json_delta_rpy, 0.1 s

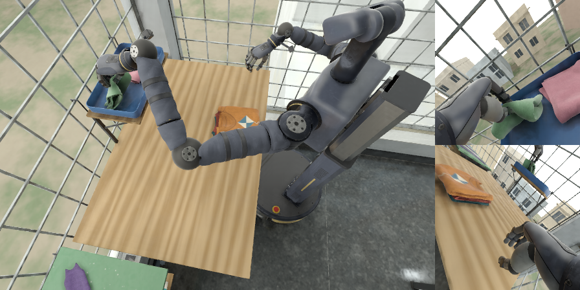R 455 -128 82, 10 24 -97, 37 89 26, 31, tips 15 24 124, 21 70 125, 4 70 125, -13 70 122, -28 72 109. L 641 487 358, 30 19 -93, -79 -50 -36, 3, tips 8 -37 124, 19 -53 125, 4 -57 126, -14 -50 123, -28 -49 109. Base. Camera -19 641 934, 32 -32 -89, -73 -68 -2

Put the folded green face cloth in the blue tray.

{"left": {"position": {"x": -2.2, "y": -1.5, "z": -4.3}, "rotation": {"roll": -1.6, "pitch": 2.2, "yaw": -0.1}, "grip": 0.00}}
